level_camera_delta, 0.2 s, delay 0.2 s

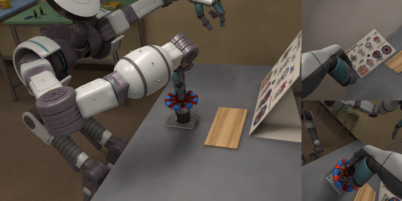R 31 675 1196, 1 100 -1, 1 1 100, 41, tips 21 27 153, 34 89 154, 9 89 154. L 215 511 1456, 31 94 -11, -82 32 48, 22, tips 21 -29 153, 22 -87 155, 9 -55 92. Camera 815, -6 50 86, 99 13 0

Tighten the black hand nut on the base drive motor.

R501501502500406501496t500503500i499497500m500497500 L500502501500500500501t500500500i500501499m500500500
